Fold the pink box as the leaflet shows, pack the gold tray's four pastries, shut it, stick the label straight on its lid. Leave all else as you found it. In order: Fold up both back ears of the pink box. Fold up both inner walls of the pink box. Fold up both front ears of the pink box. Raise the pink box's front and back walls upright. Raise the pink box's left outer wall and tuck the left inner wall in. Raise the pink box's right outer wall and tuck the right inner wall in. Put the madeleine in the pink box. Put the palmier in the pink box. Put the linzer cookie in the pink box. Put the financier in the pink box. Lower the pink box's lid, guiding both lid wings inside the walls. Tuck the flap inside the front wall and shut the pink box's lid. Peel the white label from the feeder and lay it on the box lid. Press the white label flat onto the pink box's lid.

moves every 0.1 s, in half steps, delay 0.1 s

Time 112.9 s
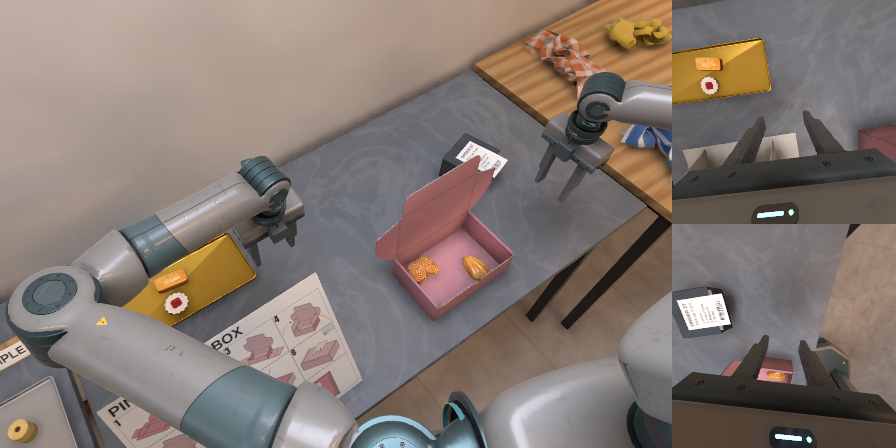C556 R618721419500600500557500418056e689639373 L456722379493599511583500556070e411639302

L329558472
L329556472
L329556472
L332558473
L343574474e494516472
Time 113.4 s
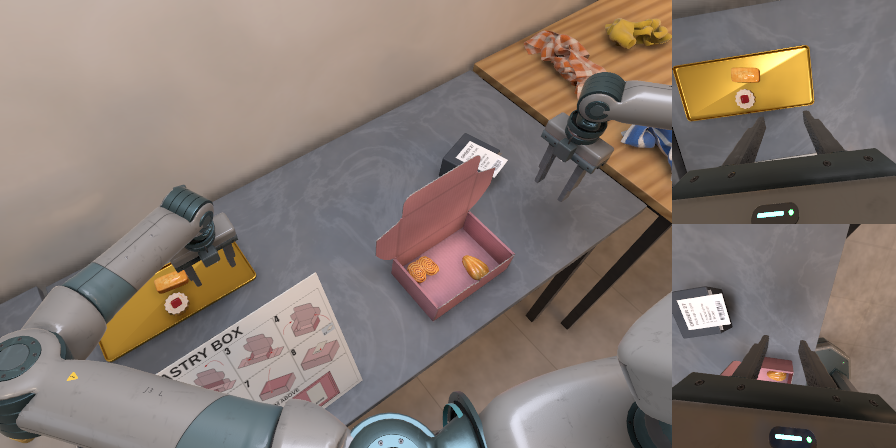C556 R618721419500600500557500418056e688639373 L423734374493599511583500556070e406643286

L365588478
L407584483
L449570490
L482544495
hold
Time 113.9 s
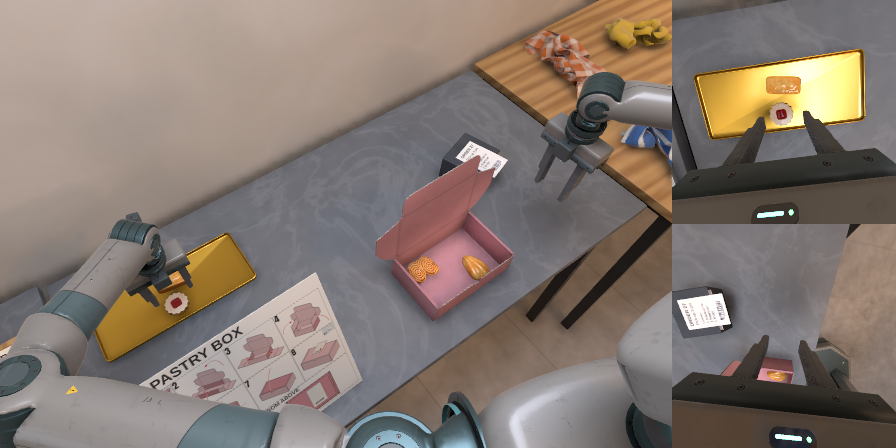C556 R618721419500600500557500418056e688639373 L402748370493599511583500556070e406646285

hold
hold
hold
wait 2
L504496500
L506496499
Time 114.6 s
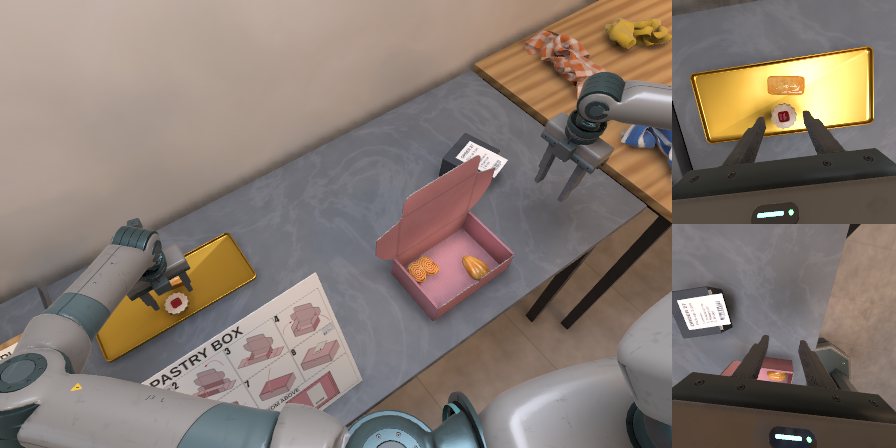C556 R618721419500600500557500418056e688639373 L401751370492599512583500556070e406647285

hold
hold
hold
hold
L502508499500502500500
L503520501
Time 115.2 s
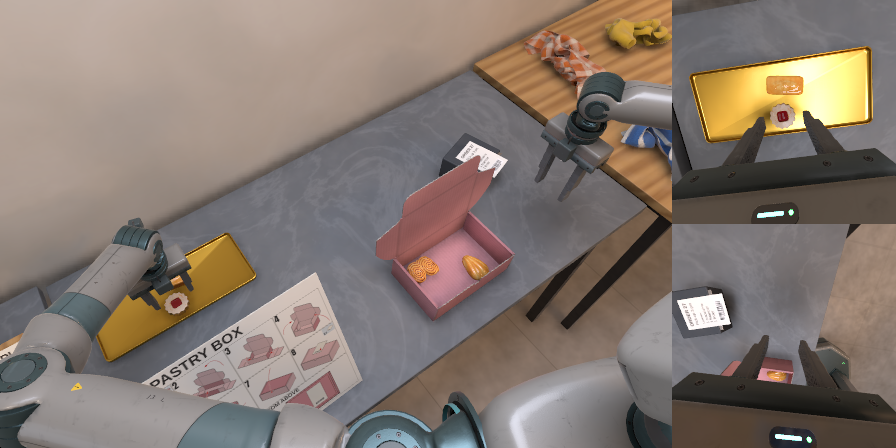C556 R618721419500600500557500418056e688639373 L402751370492599512583500556070e406647285

L503532501
L503538501
L502540499
L501540497
L501530497
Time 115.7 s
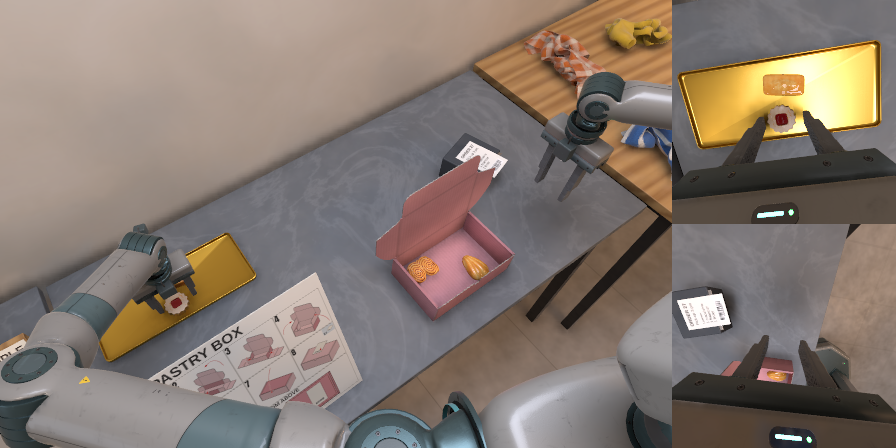C556 R618721419500600500557500418056e688639373 L402758371492599511583500555070e407649288

L501522497
hold
hold
hold
L501498497500500500497
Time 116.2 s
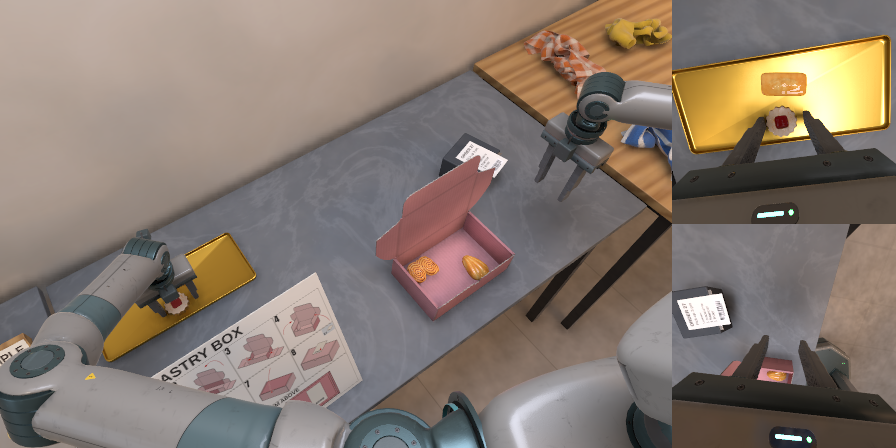C556 R618721419500600500557500418056e688639373 L402762371492599512583500555070e408651289

L501498497500500500496
hold
L502498499500500500497
hold
L502496499500500500497
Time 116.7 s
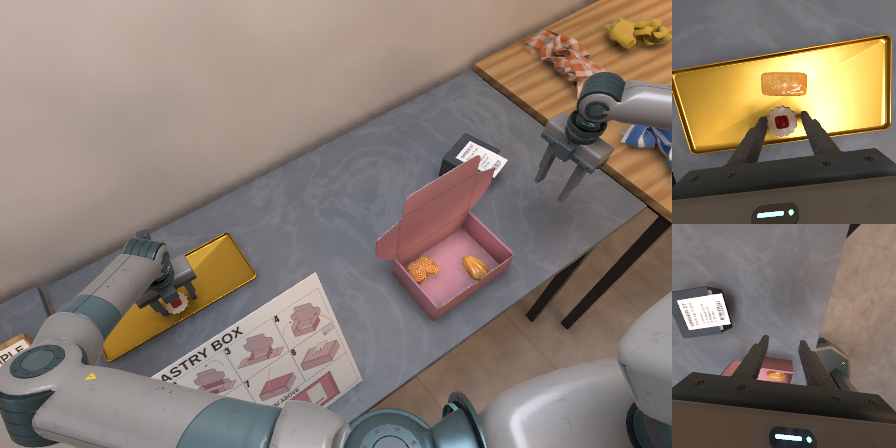C556 R618721419500600500557500418056e688639373 L402762371493599512583500555063e408651289

hold
L502496499500500500497
hold
L502498499500500500497
hold
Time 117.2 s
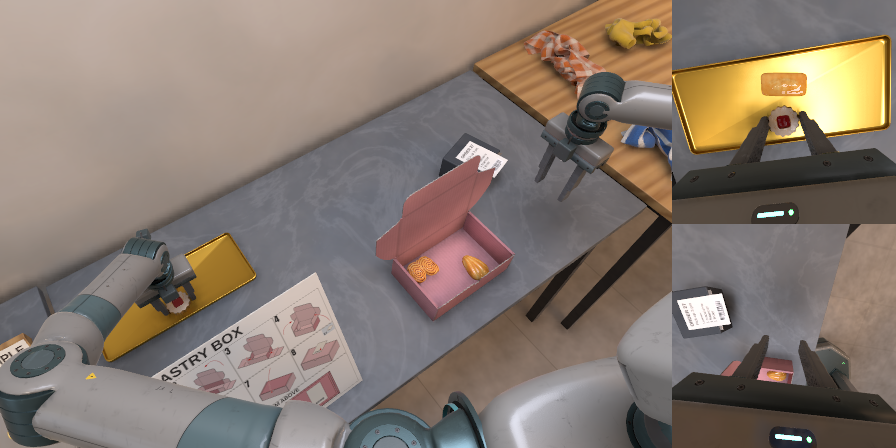C556 R618721419500600500557500418056e688639373 L402762371493599511583500555055e408651289

hold
L503496497
L503494497
L501490497
L502476499
L502458499
L502436499
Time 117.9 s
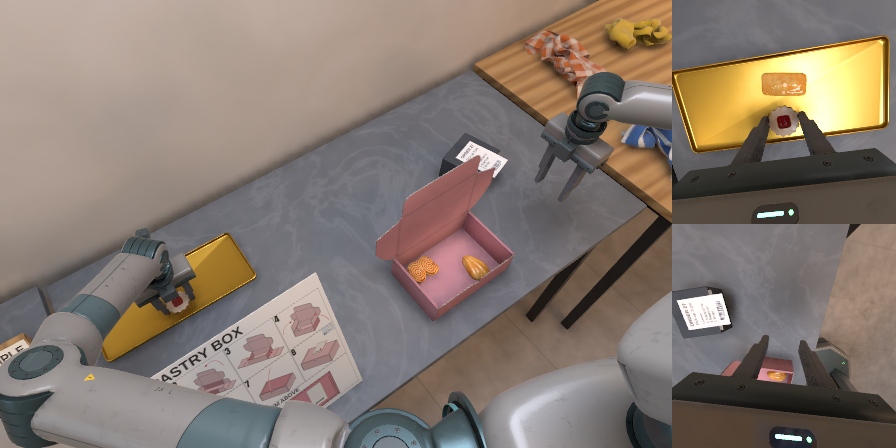C556 R618721419500600500557500418056e688639373 L402761371493599511583500555055e407651289

L502424499
L501438497
L501460497
hold
hold
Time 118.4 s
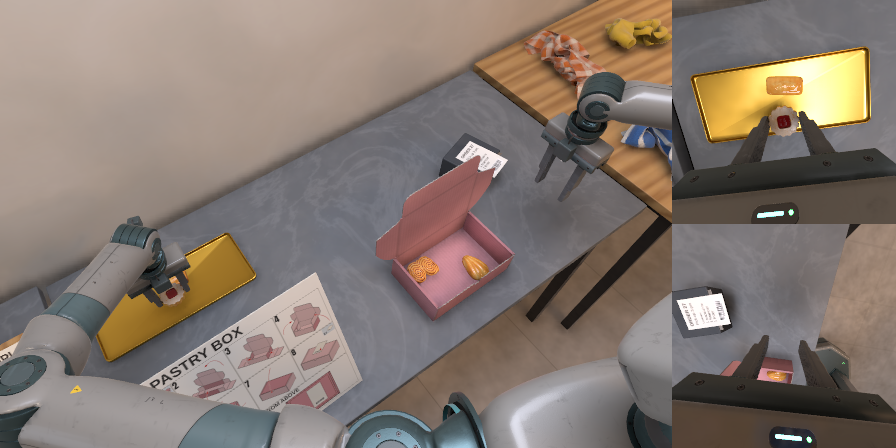C556 R618721419500600500557500418056e688639373 L402750371493599511583500555055e406648285

hold
hold
L506468499e499486498
L515438500e498478495
L551418506e498474495
L591414512e500476504
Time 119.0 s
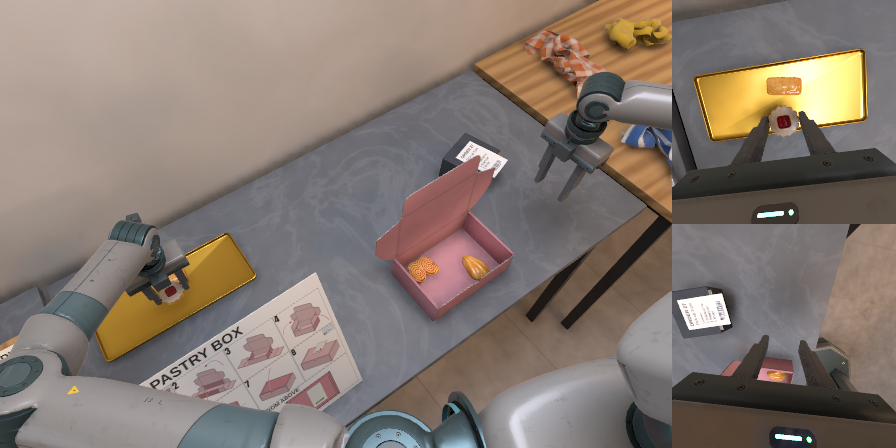C556 R618721419500600500557500418056e688639373 L402746371493599512583500555055e406646284

L627424515e504478523
L645434520e509480544
L654442520500498500500
L657446521
L659446521
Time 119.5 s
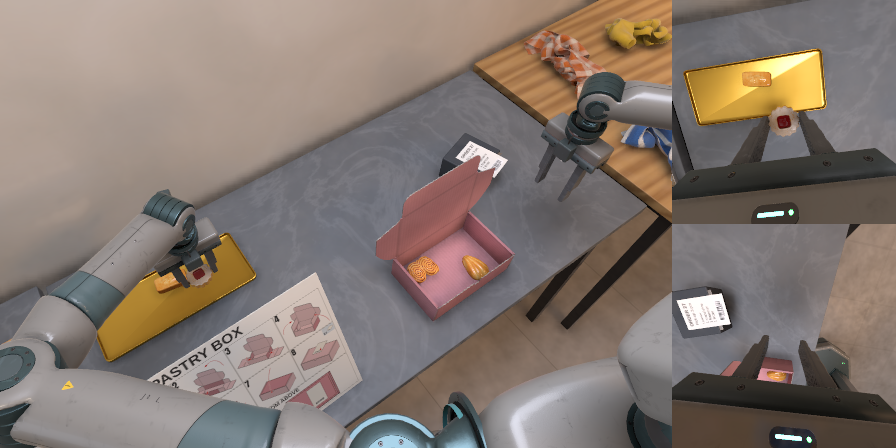C556 R618721419500600500557500418056e688639373 L424732374492599512583500555055e406641287

L659446521
L659446521e534480594
L659446521
L660448518
L659448516e557474612
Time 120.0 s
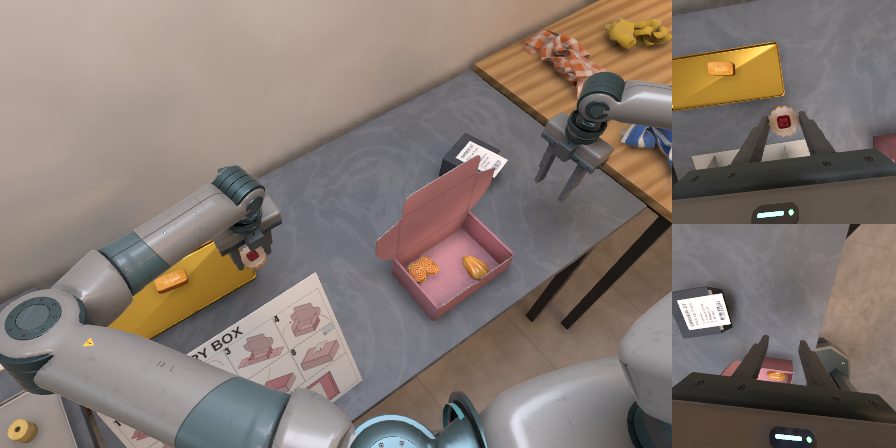C556 R618721419500600500557500418056e688639373 L455722379492599512583500556055e411638303

L658448505
L657448493
L656450471
L653454455
L653458446500498500500e579472596
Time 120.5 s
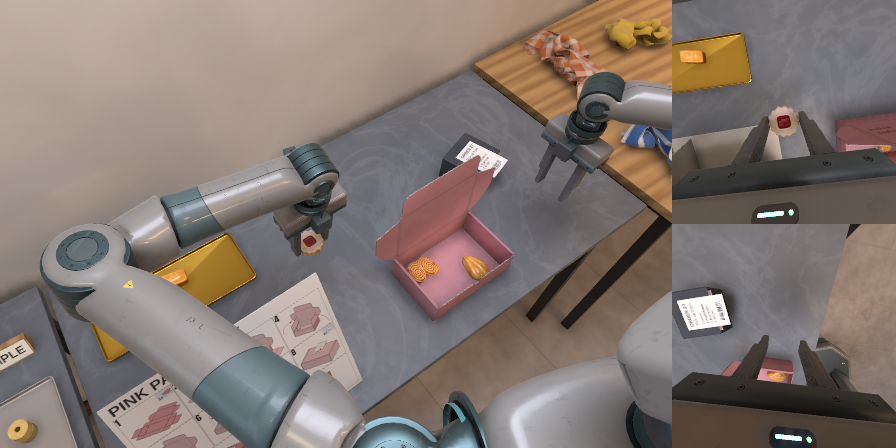C556 R618721419500600500557500418056e689640373 L485712380492599512583500556055e422633323

L653464444e589472600
L656480452e602476605
L656500462
L658522477
L656538491
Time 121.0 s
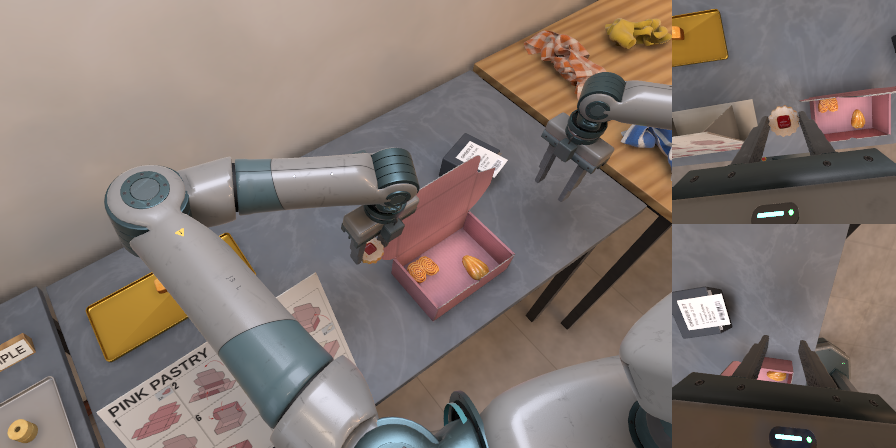C556 R619721419500600500557500418056e688639373 L515707371491599512582500557055e440628343

L648550517499500498500
L638558543
L626562570e623546563
L615564590e621546553
L609562605e614546543
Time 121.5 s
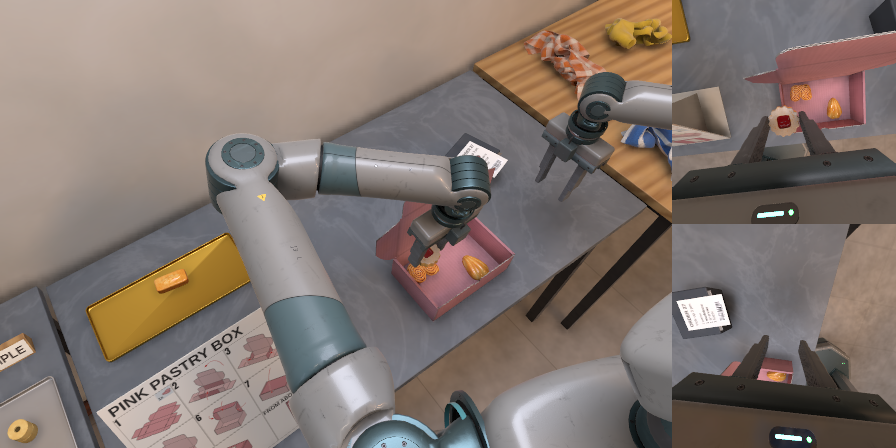C556 R619721419500600500557500418056e688639373 L544716375491599511582501557055e466635361

L602564610e615550536
L591574610e609560528
L576580604e601562520
L544582583e573558511
L516576559
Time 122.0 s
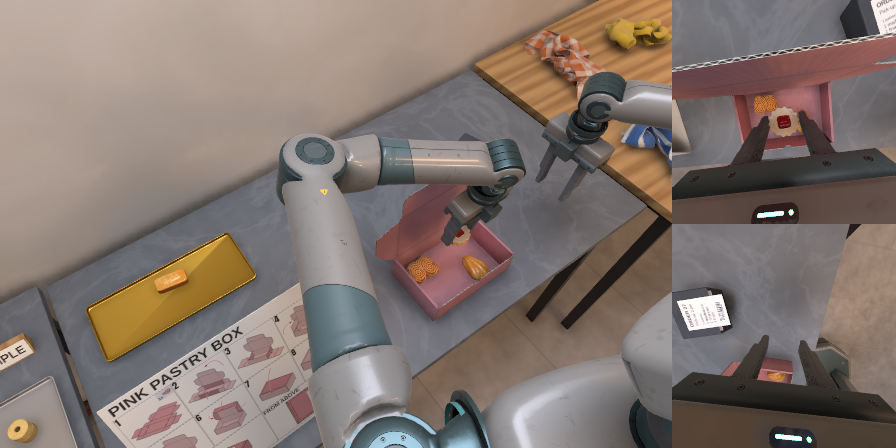C556 R619721419500600500557500418056e688639373 L565732398491599510582501557055e492647369

L497570532
L492568517
L496574506
L500580504
L501584502
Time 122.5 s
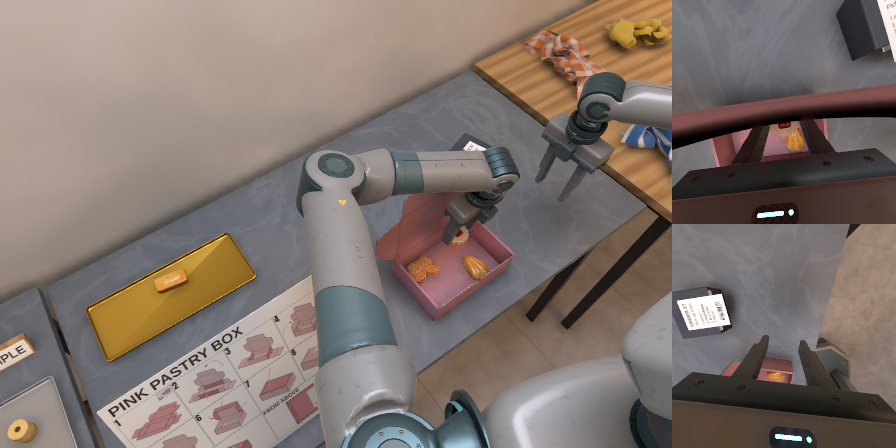C556 R618721419500600500557500418056e688639373 L566745404492599511582500557055e495654368

L503582503e521552493
L503568501
L500552500
L499532498
L499518498502500499511
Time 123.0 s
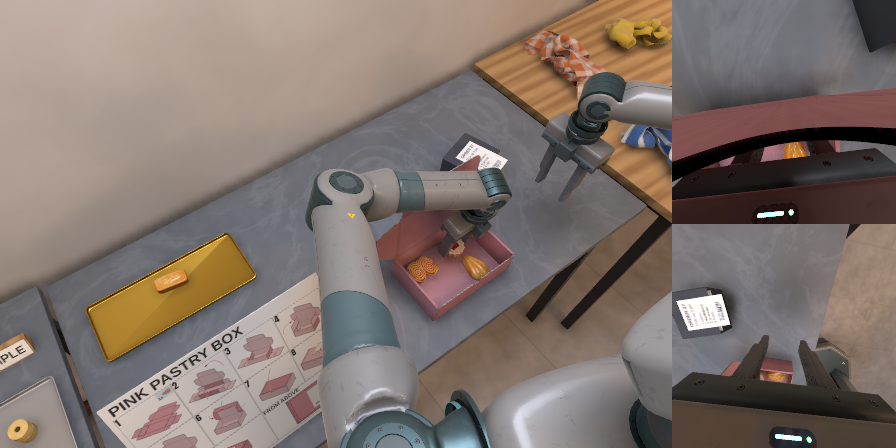C556 R619721419500600500557500418056e688639373 L567761405492599511582500557055e498665367

hold
hold
L499500498500500500500
hold
hold
hold
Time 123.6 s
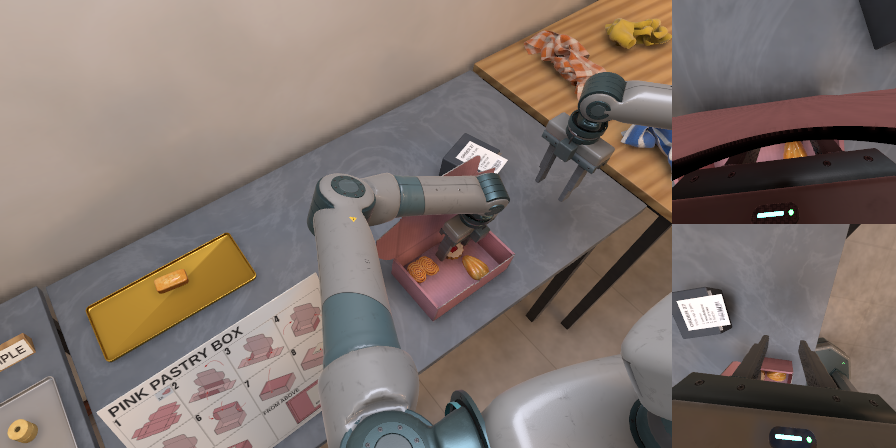C556 R619721419500600500557500418056e688639373 L567763405492599512582500557066e499666367

hold
hold
L497498497
L494498496
hold
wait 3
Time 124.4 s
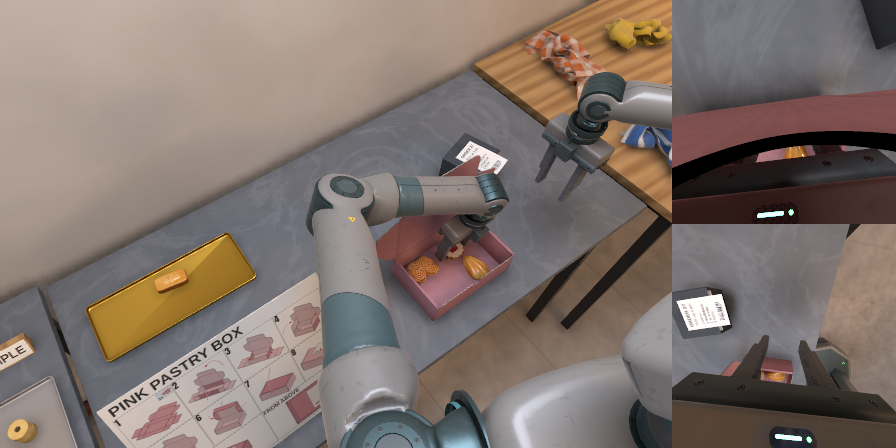C556 R619721419500600500557500418056e688639373 L567763405492599511582500557066e498666367

L497468497
L497434497
L496388495e481434511
L491358489e470410511
L474348468497500497500e448402506
L454354442494500496488
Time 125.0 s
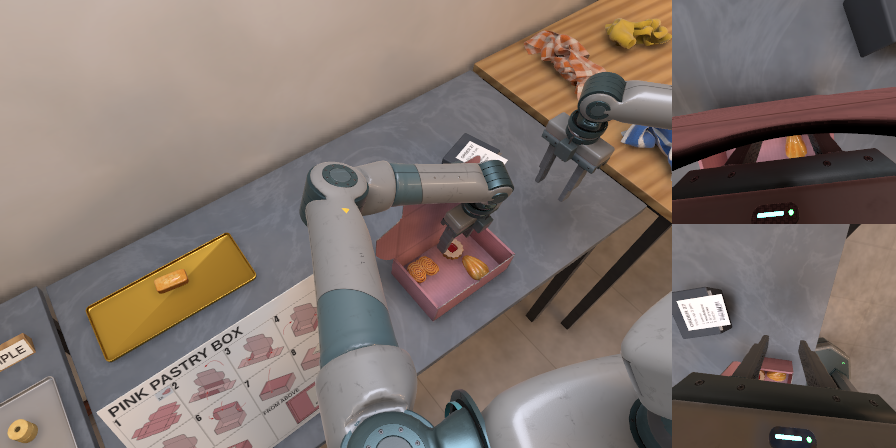C556 R619721419500600500557500418056e688639373 L566749404492599512582500557066e495657368

L431376410491500495500
L413394390489500494500
L403410377488500492500
L398416372486498493500
L390420378486496493500e368456441
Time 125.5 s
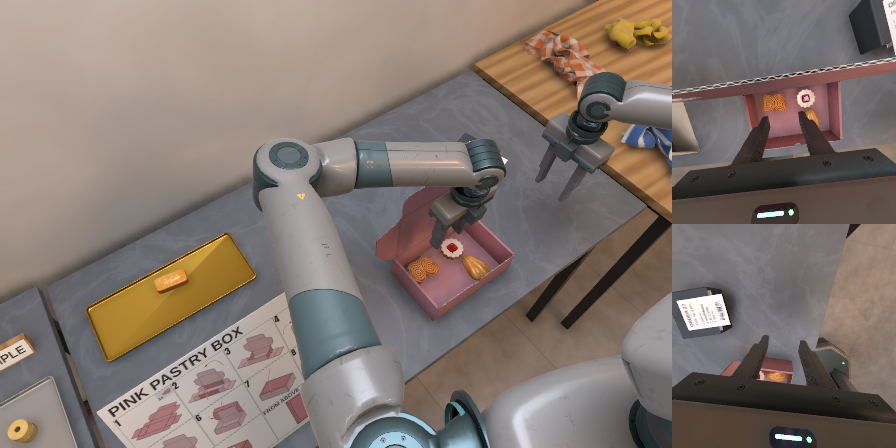C556 R619721419500600500557500418056e688639373 L554725389496600508582499557054e475642364

L381422391489492494500e365452429
L363428421491482495500
L347436453494472496500
L335450485495462498500
L328466508496456500500
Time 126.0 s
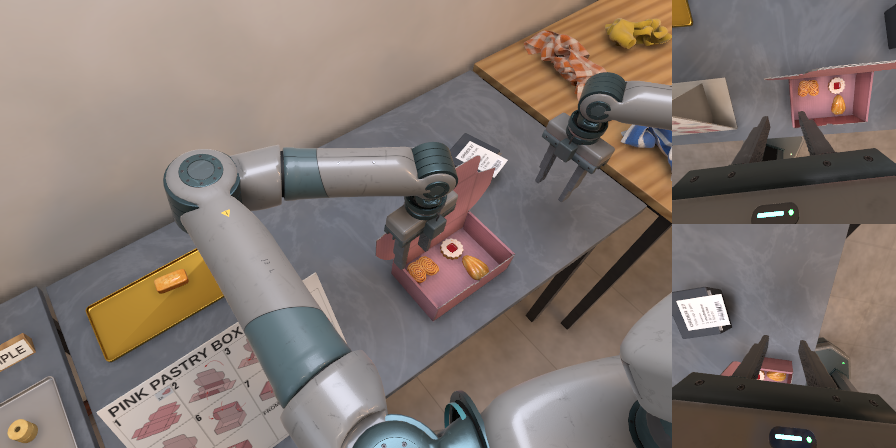C556 R619721419500600500557500418056e689639373 L531711371500600502578499563054e448634350

L331490528497450499500
L333512543498446501500e411512404
L334532551498442501500e426516413
L335540553499442503500
L334546546501444502500
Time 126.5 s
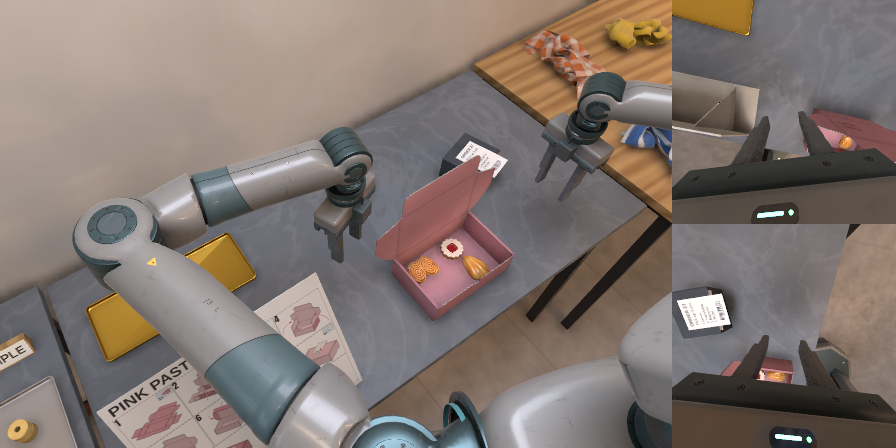C556 R618721419500600500557500418056e689639373 L498709376501600500553500585054e427634329

L332548536501446502500
L330552522501450502500
L329552511501452502500e456522428
L329552505501454502500
L331552504502456504500
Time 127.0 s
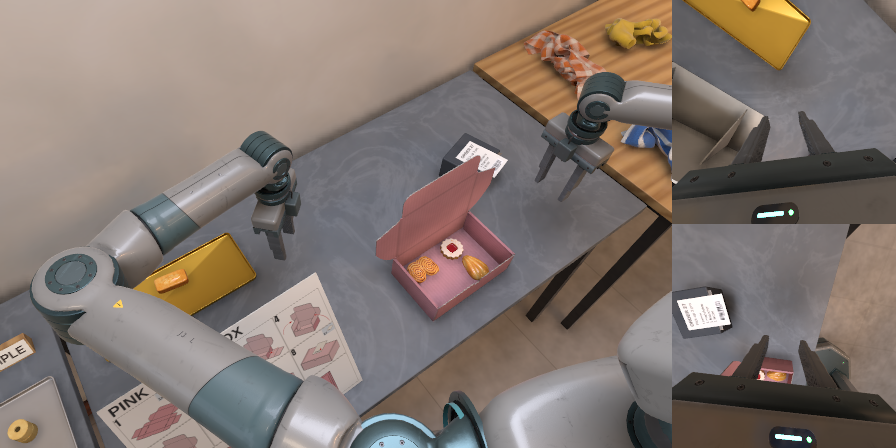C556 R618721419500600500557500418056e689639373 L466719383501600499520501598054e416639314

L331552504502456504500
L331552504501456502500
L330552502503456501500e487522466
L330552502503456501500e493522479
L330552502501456502500e499520494
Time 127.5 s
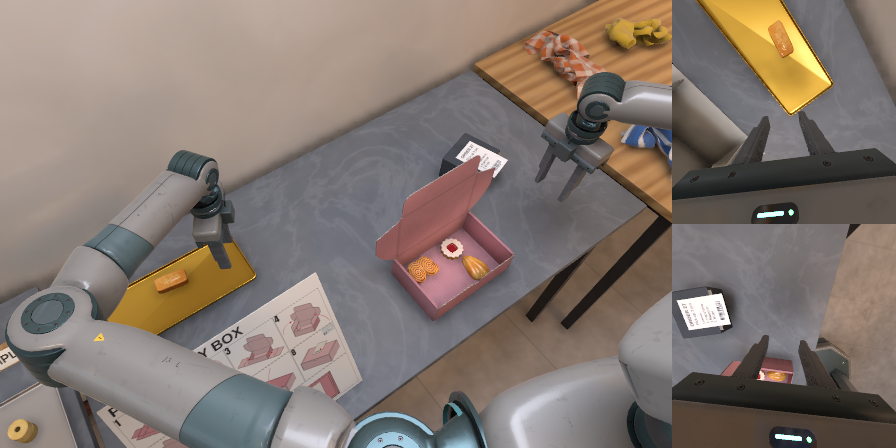C556 R618721419500600500557500418056e689639373 L432729384501600499490501599054e412643303

L334556502501456502500e506528513
L348570503501460502500e513534529
L368582505502466504500
L411582503502476504500
L452568500
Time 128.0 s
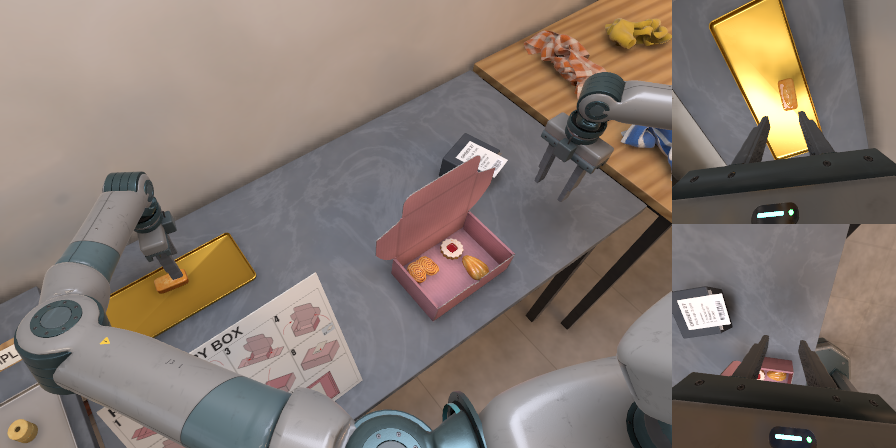C556 R618721419500600500557500418056e688639373 L401742385501600499462501593054e412649304

L485544500
hold
hold
hold
hold
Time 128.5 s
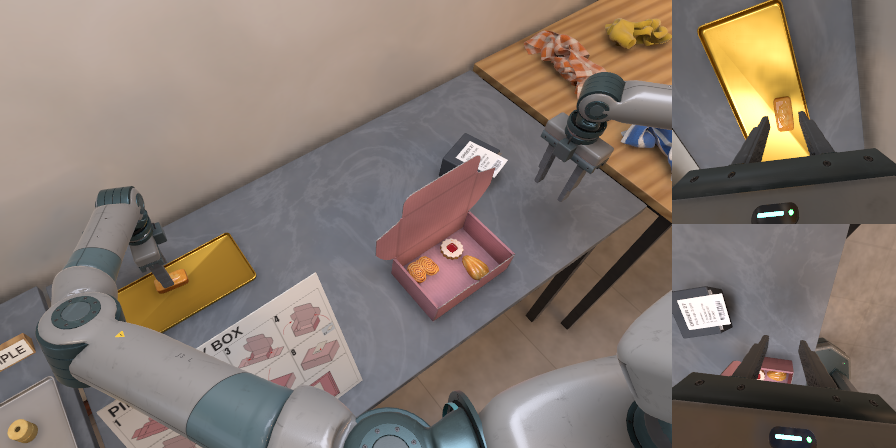C556 R618721419500600500557500418056e688639373 L394751385500600500457500590054e414653307

hold
hold
L506498499
hold
hold
L504496498
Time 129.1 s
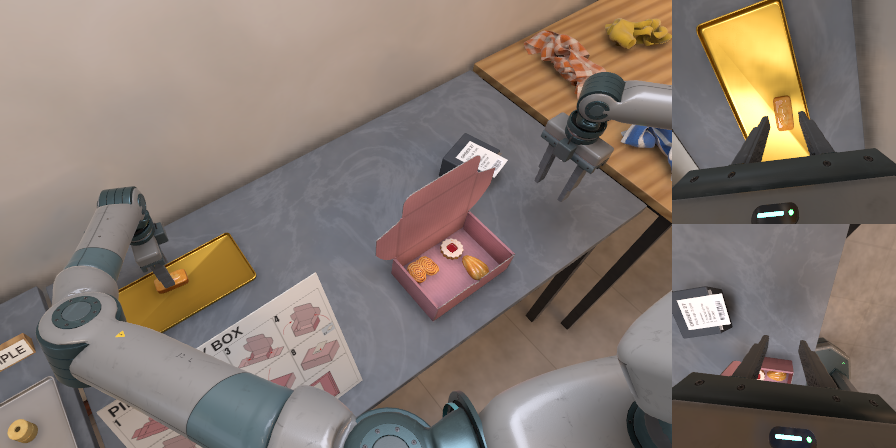C556 R618721419500600500557500418056e688639373 L395751385500600500457500590054e414653307

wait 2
L503508497
L503520497500502500500
L503532497
L501538497
L502542499
